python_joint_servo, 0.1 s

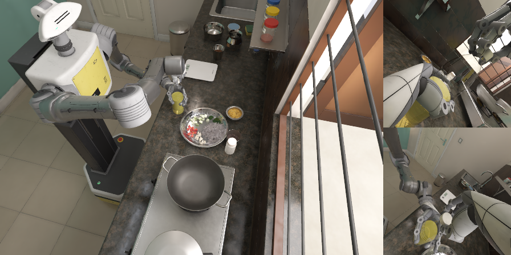R joints 109 31 -91 115 101 -32 5, 458 176 242, 1 0 -100, -14 99 0, 17, tips 16 36 132, 30 71 136, 5 67 134, -11 45 63. L joints -17 31 -20 137 34 -23 76, 460 146 120, 27 -96 -11, -96 -27 1, 38, tips 15 -27 132, 25 -97 138, 7 -67 135, -12 -83 131. Torso joints 744. Camera 731 -633 1094, -13 54 -83, 97 25 1
right.servo_j([1.904, 0.548, -1.589, 2.010, 1.766, -0.554, 0.092])
right.gripper.move(0.017)
right.move_thumb(0.016, 0.036, 0.132)
right.move_index(0.030, 0.071, 0.136)
right.move_middle(0.005, 0.067, 0.134)
right.move_ring(-0.011, 0.045, 0.063)
left.servo_j([-0.300, 0.544, -0.354, 2.398, 0.592, -0.401, 1.333])
left.gripper.move(0.038)
left.move_thumb(0.015, -0.027, 0.132)
left.move_index(0.025, -0.097, 0.138)
left.move_middle(0.007, -0.067, 0.135)
left.move_ring(-0.012, -0.083, 0.131)
torso.move(0.744)

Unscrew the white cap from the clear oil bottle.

right.servo_j([1.893, 0.549, -1.565, 2.001, 1.808, -0.574, 0.040])
right.gripper.move(0.002)
right.move_thumb(0.021, 0.080, 0.106)
right.move_index(0.021, 0.038, 0.121)
right.move_middle(0.005, 0.042, 0.121)
right.move_ring(-0.011, 0.045, 0.061)
left.servo_j([-0.293, 0.563, -0.361, 2.388, 0.610, -0.387, 1.330])
left.gripper.move(0.024)
left.move_thumb(0.014, -0.052, 0.125)
left.move_index(0.024, -0.089, 0.139)
left.move_middle(0.006, -0.060, 0.133)
left.move_ring(-0.012, -0.079, 0.131)
